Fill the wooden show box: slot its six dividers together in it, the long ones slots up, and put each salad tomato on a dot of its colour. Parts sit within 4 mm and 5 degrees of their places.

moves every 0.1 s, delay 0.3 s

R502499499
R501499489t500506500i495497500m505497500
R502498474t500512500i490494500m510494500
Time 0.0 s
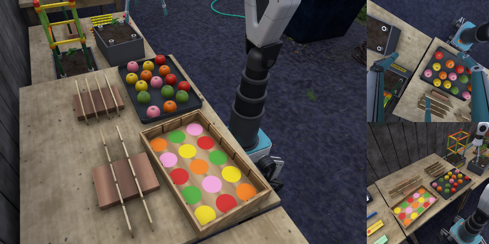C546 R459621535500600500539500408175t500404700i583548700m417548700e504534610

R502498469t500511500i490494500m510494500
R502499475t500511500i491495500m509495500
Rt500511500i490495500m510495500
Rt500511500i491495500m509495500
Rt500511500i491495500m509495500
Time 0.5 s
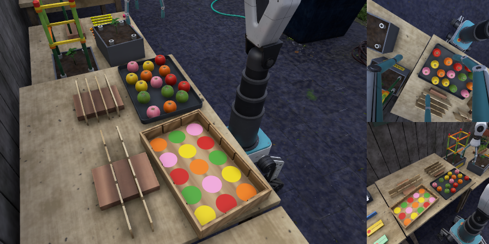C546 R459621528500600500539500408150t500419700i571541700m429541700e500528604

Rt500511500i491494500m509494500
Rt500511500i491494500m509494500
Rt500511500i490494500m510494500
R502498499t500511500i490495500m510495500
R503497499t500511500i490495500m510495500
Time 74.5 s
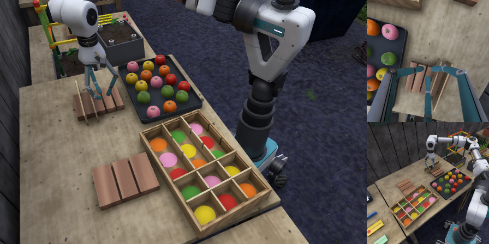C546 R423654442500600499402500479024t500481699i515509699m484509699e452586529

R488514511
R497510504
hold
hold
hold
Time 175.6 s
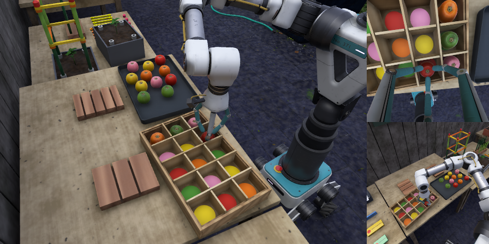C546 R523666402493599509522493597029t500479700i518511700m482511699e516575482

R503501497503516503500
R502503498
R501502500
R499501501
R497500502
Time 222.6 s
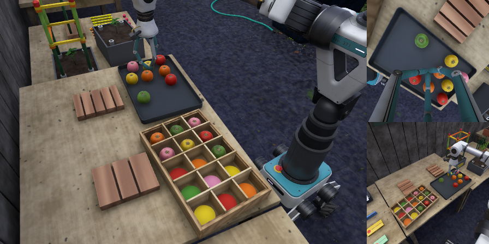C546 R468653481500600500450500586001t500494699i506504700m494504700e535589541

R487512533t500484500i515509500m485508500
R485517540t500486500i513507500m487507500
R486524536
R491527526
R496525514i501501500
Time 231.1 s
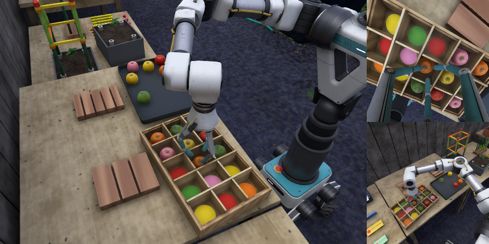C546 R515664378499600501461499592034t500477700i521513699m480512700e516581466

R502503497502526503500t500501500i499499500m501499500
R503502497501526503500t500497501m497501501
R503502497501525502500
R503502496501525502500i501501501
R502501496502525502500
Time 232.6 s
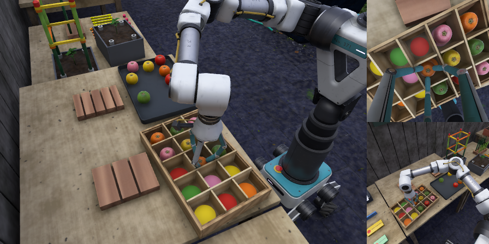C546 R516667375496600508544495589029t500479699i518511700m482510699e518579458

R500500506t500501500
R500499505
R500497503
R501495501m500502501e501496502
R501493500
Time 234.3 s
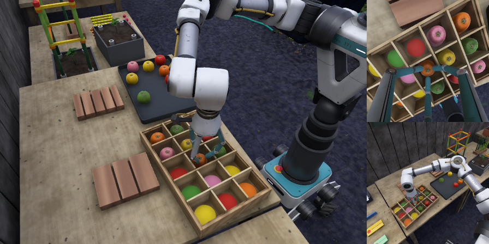C546 R515666378497600507552496585030t500479699i518510700m481511700e518577462

R500500501496526498500
R500499501497526498500
R500499501497525498500
R500500502496525498500
R501500502496525498500
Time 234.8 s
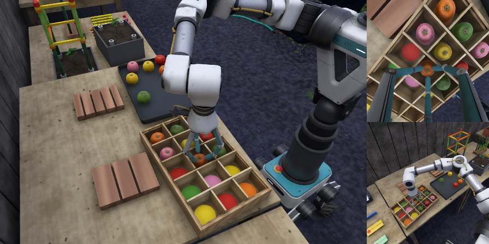C546 R515666378502600502578498563030t500478699i518510700m481511700e517578466

R501500502496525498500e498501513
R501500502496525498500
R501500502497524498500
R501501501498518498500
R500502501499511499500
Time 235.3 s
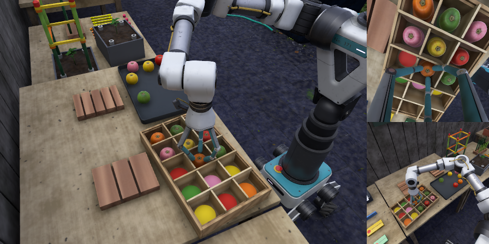C546 R514666379504600496594498533030t500478699i518510700m481511700e516578470

R501502499
R501501497
R502500496
R502499495
Ri501500500
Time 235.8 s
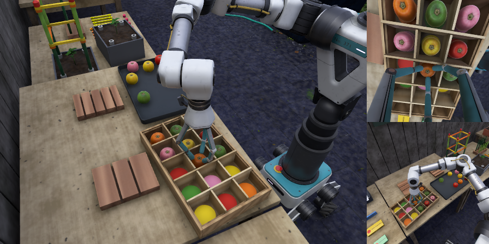C546 R514667379505600493599497514030t500478699i518510700m481511700e516579472

R501497498
R501495499
R501492500
R501493500
R501495500
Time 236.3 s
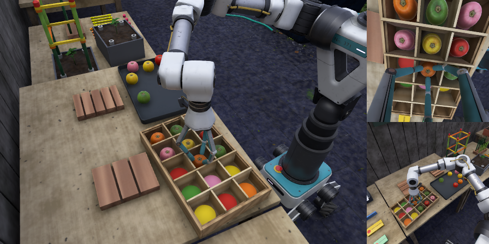C546 R514667378505600493599497514031t500478699i519511700m481511700e516579471

hold
hold
R501490501t500497500i502501500m497501500
R500482505500499500500t500492500i506504500m493504500
R496478520500494501500t500489500i509506500m491505500
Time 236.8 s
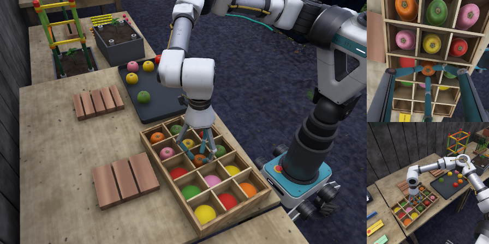C546 R514666378504600493599497514031t500478699i519511700m481511700e516578471

R493481538500489501500e499494536
R489487554500484501500t500497500e499498551
R486492564501482501500e501501560
R485496569501481501500e503504562
R484497570501480501500
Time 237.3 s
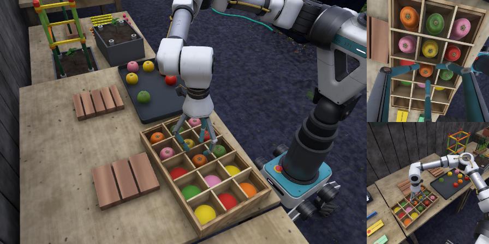C546 R512659387504600493597498523053t500467699i529517700m472516700e516575481

R485499570501480501500
R485498570501479502500
R485499570502479502500
R485499571502480502500
R485499570502480502500e520515557
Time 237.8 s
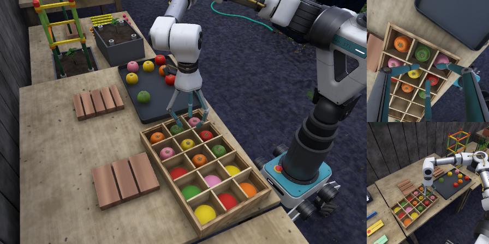C546 R506659414504600494588499548053t500467699i529517700m472516700e519578506

R485499571502480502500e525514556
R485499571502480501500e525515554
R485499571501480501500e529517551
R485499571501480501500
R485499570501480502500
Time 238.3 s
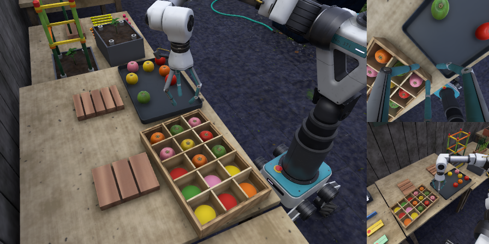C546 R499658443503600497571500570053t500467699i529517700m472516700e527583529

R485499570502479502500
R485499570502480502500
R486501567502480502500
R487504561501482501500
R491511548501485501500
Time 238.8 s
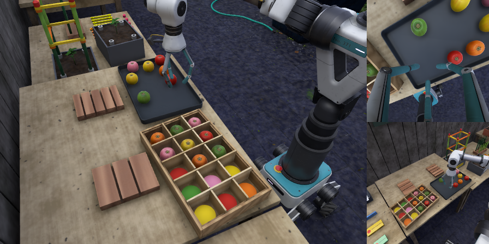C546 R493659471502600498550501587053t500467699i529517700m472516700e539591547

R494518534501488501500
R497520518
R499517508
hold
hold
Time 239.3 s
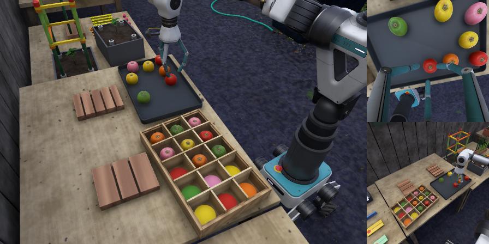C546 R489664489501600499532501595053t500467699i529517700m472516700e548598556

R502501500
hold
hold
hold
R501504499
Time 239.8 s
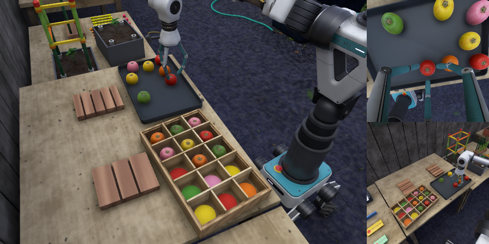C546 R488667490500600499531500595053t500467699i529517700m472516700e549598556

R501510499
R501513499
R501513499
hold
R501504499
hold
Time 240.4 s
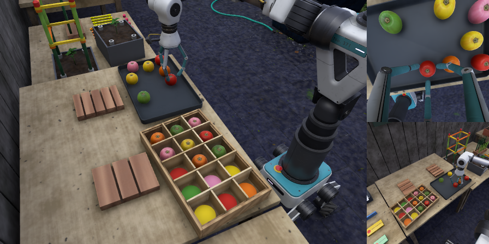C546 R488670490500600499531500595053t500467699i529517700m472516700e548599556

Rt500503500i497498500m503498499
Rt500505500i495497500m505497499
Rt500505500m505497500
Rt500505500i495497500m504498500
Rt500503499i496497499m503498499
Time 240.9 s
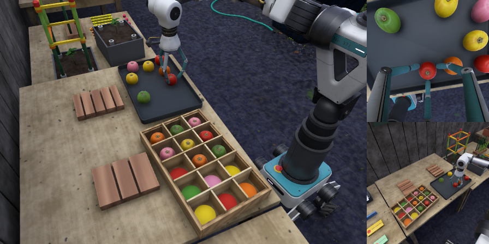C546 R488672489500600499531500595049t500469699i527516700m474515699e548599556

Rt500506498i490494497m509495497
Rt500510497i486492495m513492496
Ri487493496
Rt500509498
Ri489493497
hold
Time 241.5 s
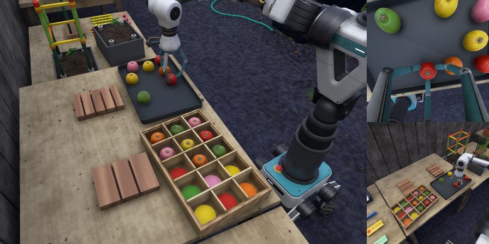C546 R488672489500600499531500595042t500472699i524514699m476514699e548599556

hold
R502490500
R502480499
R502465495500498501500
R502455489500496500500m509495497
R504454474501492500500
R505460459501488500500
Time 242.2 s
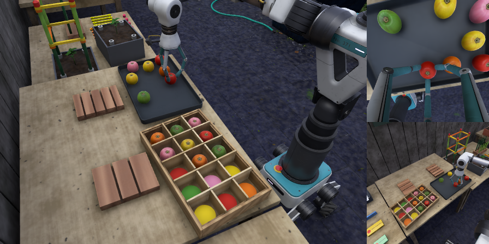C546 R488667489500600499530501595041t500473699i523514699m478513699e548598556

R507472444501485500500i489492496
R508483435500483500500
R508492430500482500500
R508497428500482500500
R508498427499482500500
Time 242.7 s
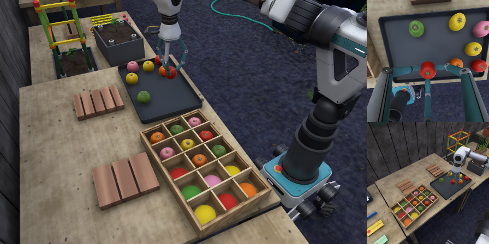C546 R489654474500600500515500599041t500472699i523514699m478512699e539592547

R509498426499482500500
R509498426499482500500i490491497m510496497
R509499426500482500500e476471443
R508499427500482500500e480471440
R508498427499482501500e482475438
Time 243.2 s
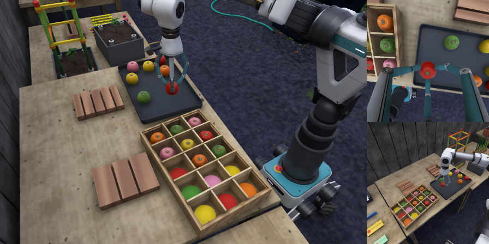C546 R492653445500600500491500600040t500472699i523514699m478513699e526586527

R509498428499482501500e484486438
R508499427499482500500i488492497m508495498
R508498427499482500500
R509498427499482500500
R509498427499482501500
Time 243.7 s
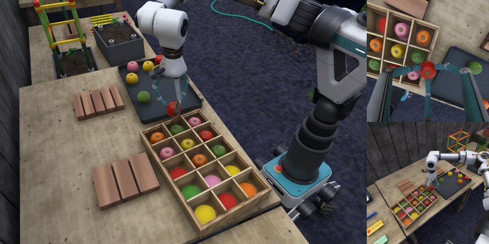C546 R494653417500600501466500594041t500472699i524513699m479513698e518577502

R509499427499482501500
R509500428500482501500
R508503430500483501500e506506432
R508509439500484500500e508508441
R507516450499486500500
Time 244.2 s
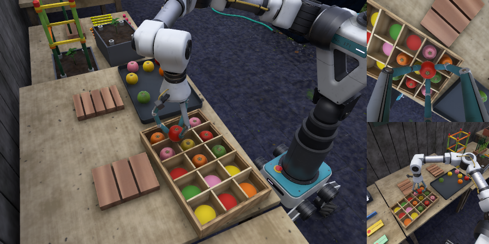C546 R497653388500600500444500583041t500472699i524513699m478513699e516577475

R505524467499490500500
R503530483499493501500
R501528493
R501521498
R502512499
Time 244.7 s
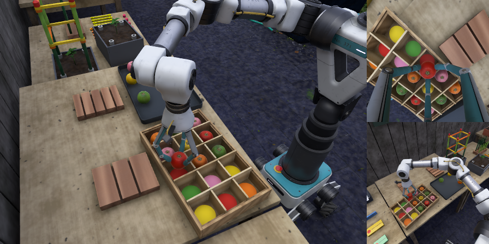C546 R498660369501600501431500572041t500472699i524513699m478513699e518581456

R502506500
R502503500
R501501500t500506499i491494498m506496499
R501500500t500502499i497498499m502499499
Rt500499500i501500500m500501500
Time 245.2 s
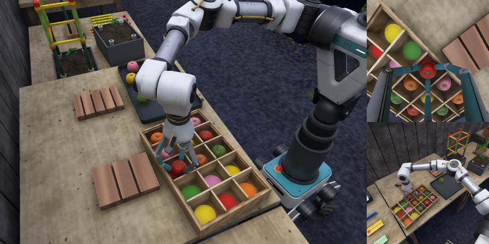C546 R498667369500600500430500571041t500472699i524513699m478513699e518584456

Rt500499500i501500500m499501500
Ri502501500m498501500
R502497500t500497500i503502500m496502500
R502495500
hold
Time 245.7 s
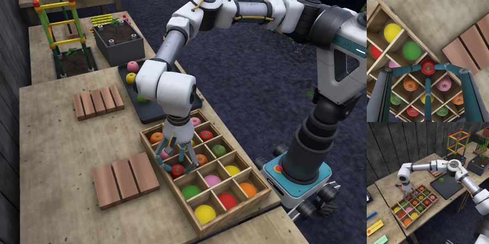C546 R498667369500600500430500571043t500472699i525514699m477514699e518584456

hold
Rt500497501
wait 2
R501494498501493500500t500503501i495498500m503498501
R501491496503486501500t500504501m507496501
R501493495504481501500t500505500i496498500m503498500
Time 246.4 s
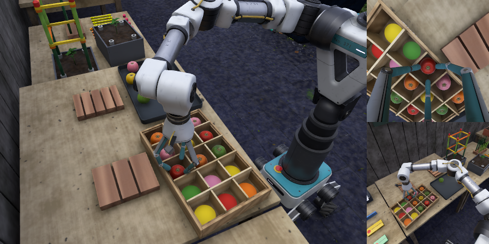C546 R498666369500600500430500571048t500470699i527515699m474515699e518584456

R501499495504479501500t500505500i496498500m504497500
R501504496504478501500t500504499i496498499m504498499
R500506496504478501500t500507498i491495498m510494498
R501505496504478502500t500501500i499499500m501500500
R501503496504479502500t500498501m497501501
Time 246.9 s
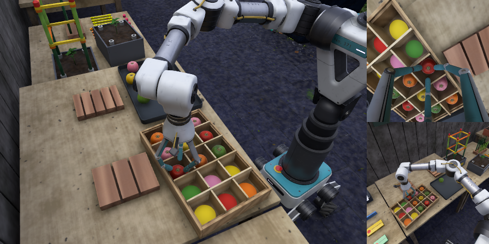C546 R498665368499600503417497556034t500477700i521512699m480512699e519584452

R501502497503484501500
R501502498
R502502500
R503501502
R504500503
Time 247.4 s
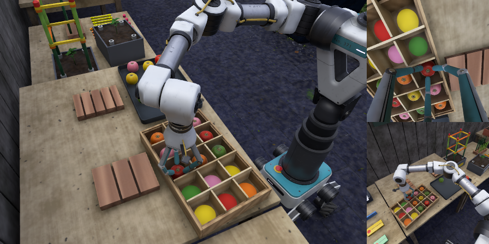C546 R498667367496600508405494531030t500478700i519511699m481510699e520585448

R505499504
R505499504
R505499504
R503498503i500500501
R503496501
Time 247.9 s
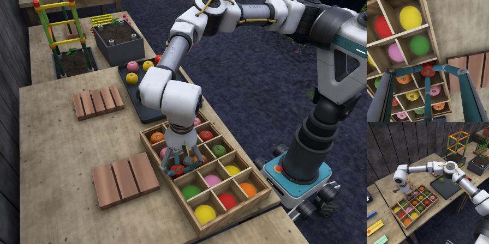C546 R499667368496600508405494529031t500478700i519511699m481510699e520585449

R502494500
R502492500
hold
hold
Ri500500499
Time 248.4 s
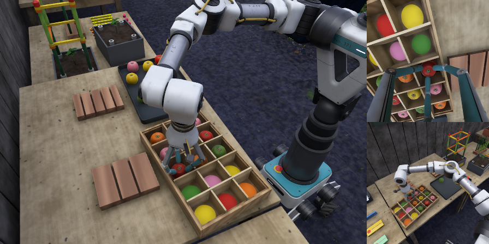C546 R499667368496600508405494529031t500478700i519511700m481510699e519584450

hold
hold
R501490501t500495500i505503500m495503500
R499482506500501501500t500489500i510506500m490506500
R492478521499504501500
R484480539499508500500e492487538
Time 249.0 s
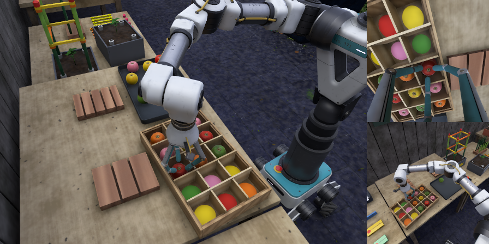C546 R499665369496600508405494529034t500476700i520512699m480511699e520583450

R476486555498511500500e488493553
R472492565498513499500e488497560
R470496569499514500500e491500563
R470498570499515500500e494501562
R470498570499515500500
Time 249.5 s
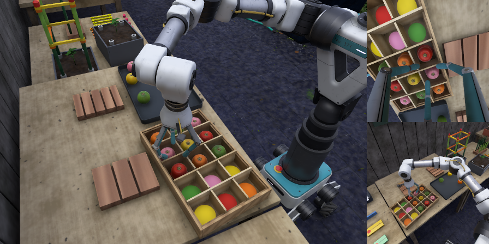C546 R493659383496600506408494539053t500467700i529517699m471516699e517579465

R471498569499514499500
R470498569499514499500
R471499570499514500500
R470499570499514500500
R470499570499514500500e509507550
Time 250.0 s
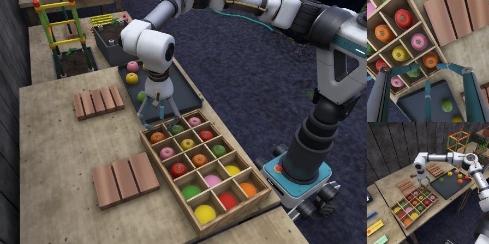C546 R481658410498600505417496556053t500467700i529517699m471516699e515580490

R470499570499514500500e510507546
R470499570500515500500e512506543
R471499570500515500500e512506539
R470498570499515500500
R470498570499514500500
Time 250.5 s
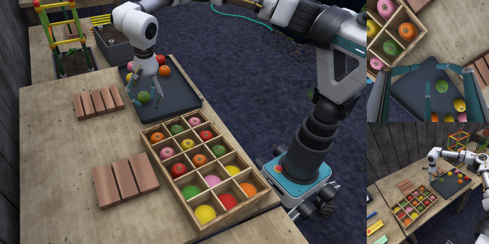C546 R468659438499600503430497571053t500467700i529517699m471516699e519582510

R470498570499514500500
R471499570499514500500
R471499570499514500500
R472500567499513500500
R474503562499512501500
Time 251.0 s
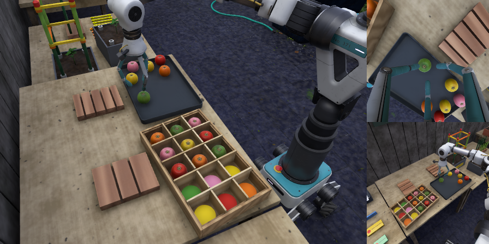C546 R456659466500600501445499584053t500467700i529517699m471516699e524585524

R479510550500511501500
R486517536500509501500
R493519521e500506501
R497517510
R500510503
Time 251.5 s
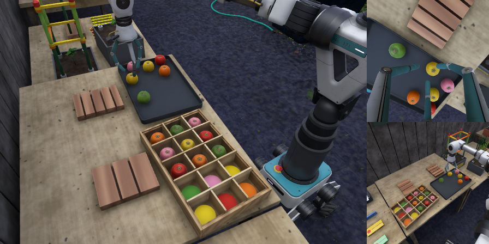C546 R446661488500600500460500592053t500467700i529517699m471516699e527589530

R501505500
hold
hold
hold
hold
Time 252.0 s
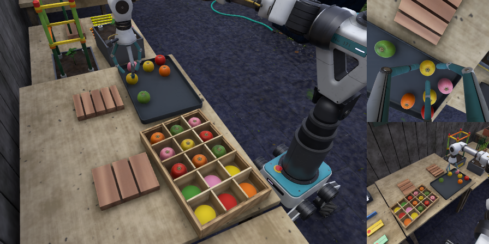C546 R445666491500600500462500592053t500467700i529517699m471516699e527590530

hold
hold
R502497499
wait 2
R503504499
R504510500
R504514500
R503513500500501500500
R502508500
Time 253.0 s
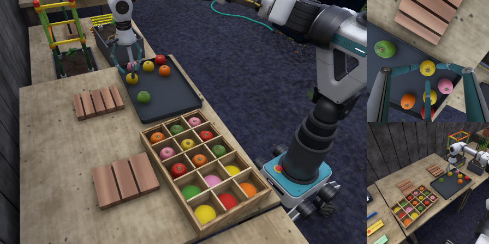C546 R445667491500600500462500592053t500467700i529517699m471516699e527590530

hold
hold
Rt500503500i498499500m502499500
Rt500505500i496498500m504498500
Rt500505500m504498500
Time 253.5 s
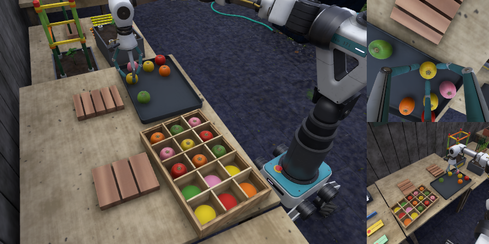C546 R446671491500600500462500593053t500467700i529517699m471516699e527591530

Rt500505500i496498500m504498500
Rt500501500i496498500m504498500
Rt500501500i499499500m501499500
Rt500506498i494496498m506497498
Rt500511497i489493497m511494497
